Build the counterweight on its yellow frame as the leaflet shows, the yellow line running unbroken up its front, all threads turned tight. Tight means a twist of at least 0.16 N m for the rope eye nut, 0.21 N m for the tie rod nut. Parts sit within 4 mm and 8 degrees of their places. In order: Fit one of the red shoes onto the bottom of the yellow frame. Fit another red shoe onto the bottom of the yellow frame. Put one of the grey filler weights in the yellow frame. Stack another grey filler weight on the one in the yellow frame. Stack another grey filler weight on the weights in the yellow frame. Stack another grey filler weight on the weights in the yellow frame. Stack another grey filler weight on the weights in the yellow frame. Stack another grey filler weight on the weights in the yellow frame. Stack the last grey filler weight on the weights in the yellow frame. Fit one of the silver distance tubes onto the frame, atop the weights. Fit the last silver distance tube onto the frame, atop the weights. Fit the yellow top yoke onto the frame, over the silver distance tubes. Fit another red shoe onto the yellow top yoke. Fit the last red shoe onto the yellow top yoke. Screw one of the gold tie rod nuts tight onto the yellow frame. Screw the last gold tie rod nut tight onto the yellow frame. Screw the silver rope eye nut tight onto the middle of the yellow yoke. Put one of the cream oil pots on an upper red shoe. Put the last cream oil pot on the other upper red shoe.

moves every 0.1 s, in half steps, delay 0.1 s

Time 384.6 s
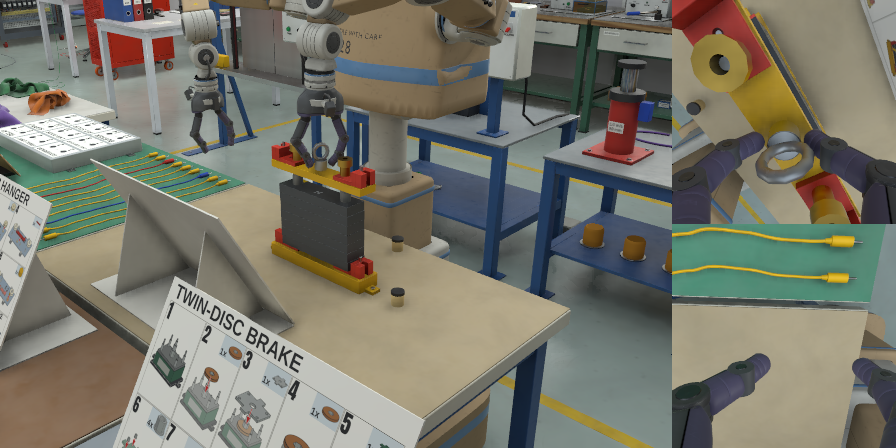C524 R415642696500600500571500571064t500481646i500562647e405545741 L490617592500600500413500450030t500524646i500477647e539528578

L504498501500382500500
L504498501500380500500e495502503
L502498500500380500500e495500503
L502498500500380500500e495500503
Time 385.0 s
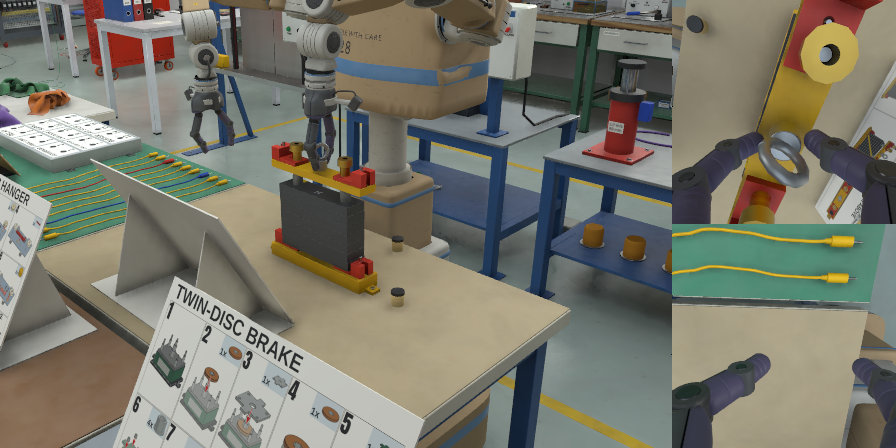C524 R416642696500600500571500571064t500481646i500562647e405545741 L490617592500600500482500402030t500524646i500477647e539527578

L504498501502382500500e498500502
L504498501502378500500
L504498501500380500500e498500502
L504498501500382500500
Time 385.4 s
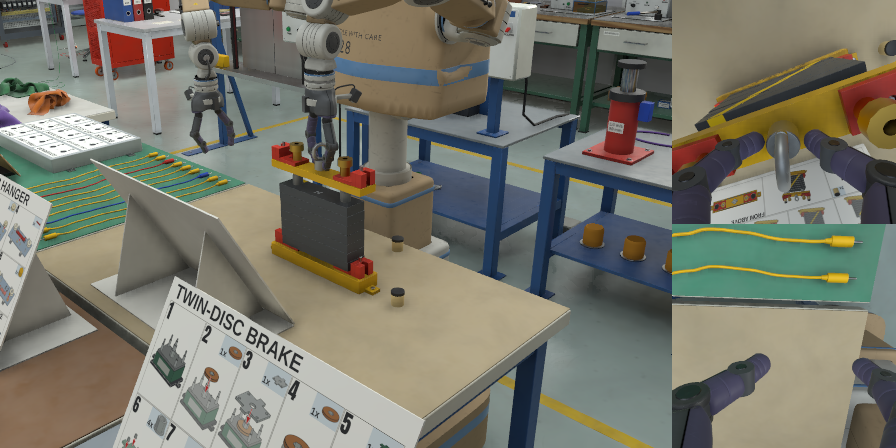C524 R415642696500600500571500571064t500481646i500562647e405545741 L490617592500600500564500423030t500524646i500477647e539528578

L504496501500382500500e497496503
L502498500500380500500
L502498500500382500500e498502500
L504498501500382502500e500498500
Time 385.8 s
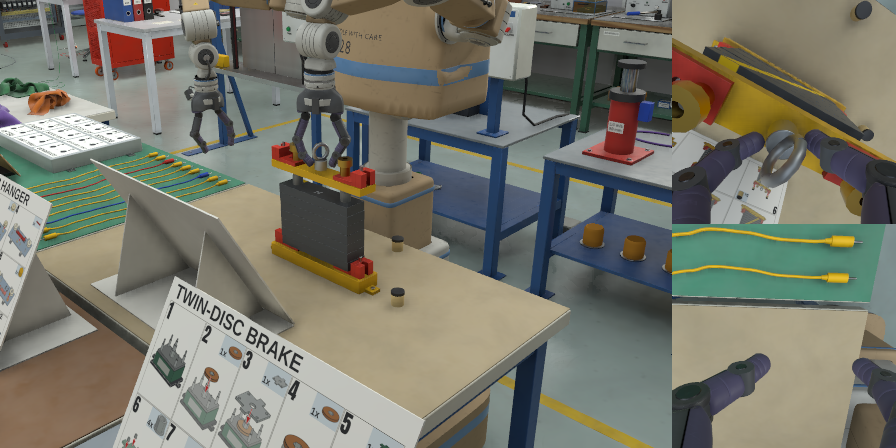C524 R415642696500600500571500571064t500481646i500562647e405545741 L490617592500600500600500499030t500524646i500477647e539528578

L504498501500392502500
L504498501500428500500
L504498499500472500500
hold
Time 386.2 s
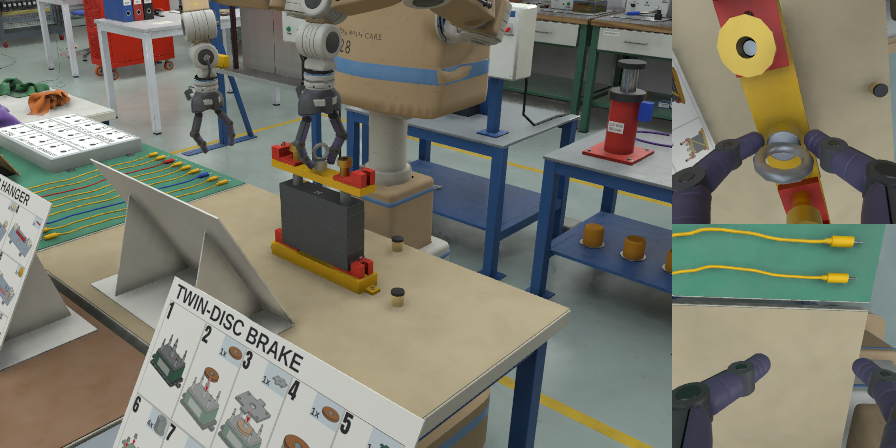C524 R415642696500600500571500571064t500481646i500562647e405545741 L490617592500600500581500558030t500524646i500477647e539529578

hold
L502498500500500500500t500495500i500506500
L502498500502498500500t500490500
Lt500496500
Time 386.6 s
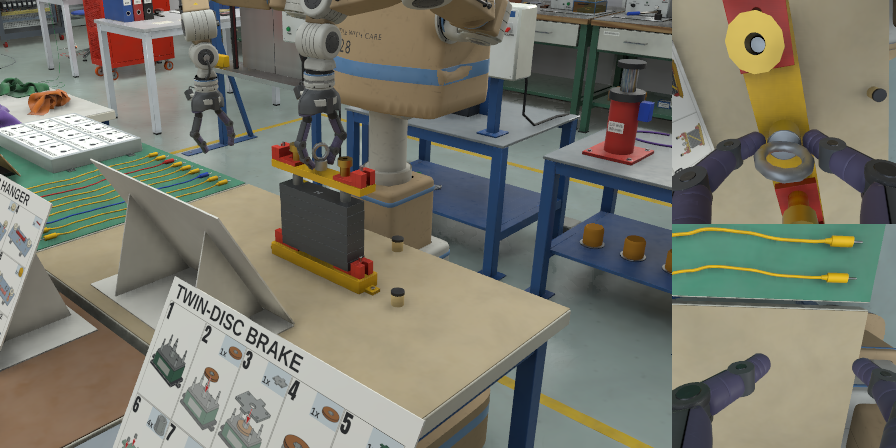C524 R415642696500600500571500571064t500481646i500562647e405545741 L490617592500600500581500559023t500520646i500480647e539529578

L504498501500498502500i500502499
Lt500489496i500518493
L504498501500506500500t500478490i500533483
L504496501500530500500t500475488i500536480
